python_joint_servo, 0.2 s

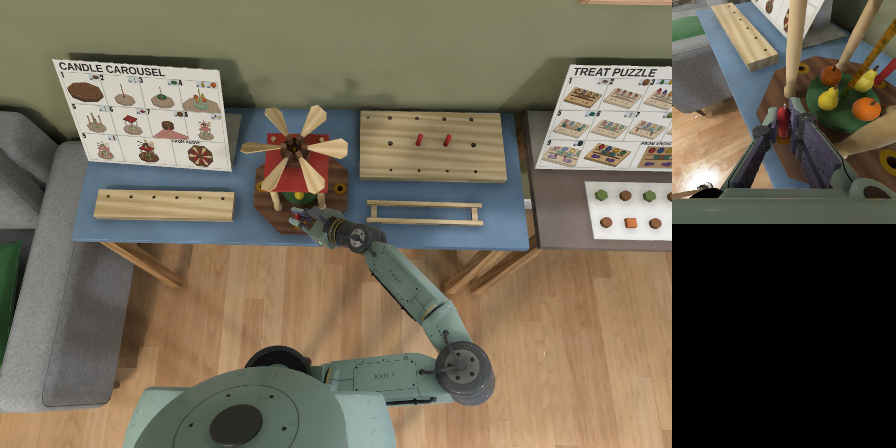R joints 92 112 -103 133 -26 23 -68, 639 3 75, 42 70 -58, 86 -50 1, 12. Torso joints 571. Base. Camera 215 -109 1236, 33 1 -94, 2 -100 0
arm.servo_j([1.605, 1.959, -1.794, 2.314, -0.448, 0.402, -1.184])
arm.gripper.move(0.012)
torso.move(0.571)
base.move(0.000, 0.000, 0.000)

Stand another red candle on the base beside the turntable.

arm.servo_j([1.601, 1.956, -1.804, 2.314, -0.453, 0.396, -1.188])
arm.gripper.move(0.007)
